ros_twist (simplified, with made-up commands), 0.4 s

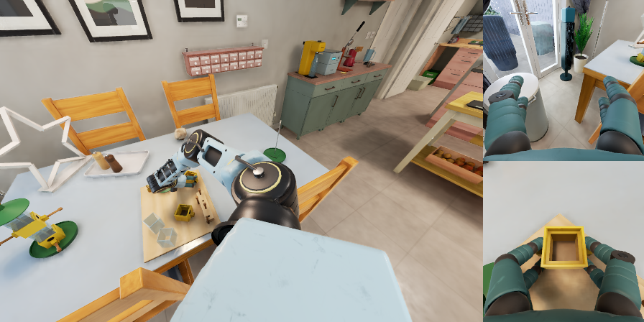R 486 -558 40, -5 -73 -68, -100 7 0, 51, tips 19 -33 130, 19 35 131, -19 35 131, -19 -33 131. L 488 431 171, 96 -9 -26, -9 -100 0, 112, tips 19 66 131, 19 -66 131, -19 -66 131, -19 66 131. Base. Head -75 43. Camera 74 -80 687, 18 -71 -68, -97 -25 0

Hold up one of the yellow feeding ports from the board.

right_twist: {linear: {x: 0.000, y: 0.000, z: -0.001}, angular: {x: 0.00, y: 0.00, z: 0.00}}
right_gripper: {position: 0.066}
right_thumb: {thumb_x: 0.000, thumb_y: -0.053, thumb_z: 0.005}
right_index: {index_x: 0.000, index_y: 0.068, index_z: 0.009}
right_middle: {middle_x: 0.000, middle_y: 0.069, middle_z: 0.009}
right_ring: {ring_x: 0.000, ring_y: -0.068, ring_z: 0.009}
left_twist: {linear: {x: 0.000, y: 0.000, z: 0.000}, angular: {x: 0.00, y: 0.00, z: 0.00}}
left_gripper: {position: 0.112}
left_thumb: {thumb_x: 0.000, thumb_y: 0.000, thumb_z: 0.000}
left_index: {index_x: 0.000, index_y: 0.000, index_z: 0.000}
left_middle: {middle_x: 0.000, middle_y: 0.000, middle_z: 0.000}
left_ring: {ring_x: 0.000, ring_y: 0.000, ring_z: 0.000}
cmd_vel: {linear: {x: 0.000, y: 0.000}, angular: {z: 0.000}}
head: {pan: 0.00, tilt: 0.00}
